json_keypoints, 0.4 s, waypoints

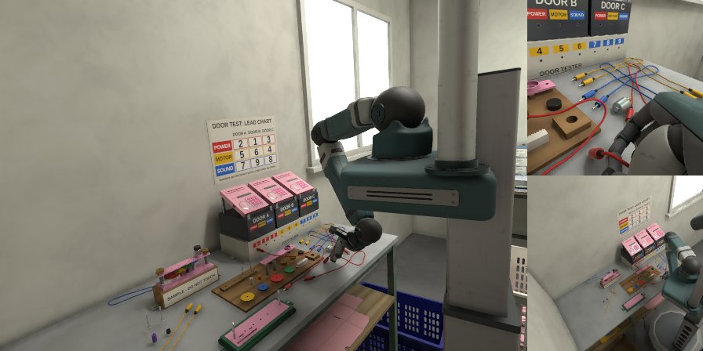R 314 -151 29, 55 15 -83, 28 -96 1, 0, tips 17 41 106, 19 52 108, 6 45 63. Camera -76 733 527, 58 -79 -18, -81 -57 -10
{"arm": {"points": [248.4, -168.0, 128.1, 311.2, -140.9, 28.9, 316.7, -160.1, 29.2], "thumb": [17.4, 41.4, 105.9], "index": [19.1, 52.2, 108.0], "middle": [6.2, 44.6, 62.6]}}

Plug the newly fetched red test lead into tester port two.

{"arm": {"points": [243.9, -168.6, 115.9, 306.9, -142.1, 16.7, 312.2, -161.3, 17.0], "thumb": [18.4, 46.3, 103.9], "index": [20.0, 47.3, 105.0], "middle": [6.2, 44.6, 62.5]}}
